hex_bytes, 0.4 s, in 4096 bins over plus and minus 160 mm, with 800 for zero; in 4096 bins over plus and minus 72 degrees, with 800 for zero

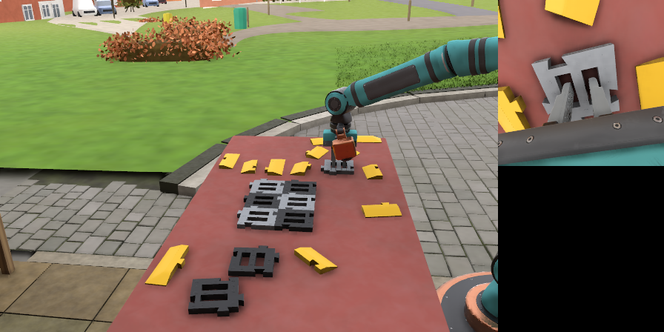R 289 592 1490, 0 100 0, 98 0 -18, 25. Base. Camera 1407, -1 37 93, 100 4 0

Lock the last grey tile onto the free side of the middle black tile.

8038017FF800800800FFF800800800
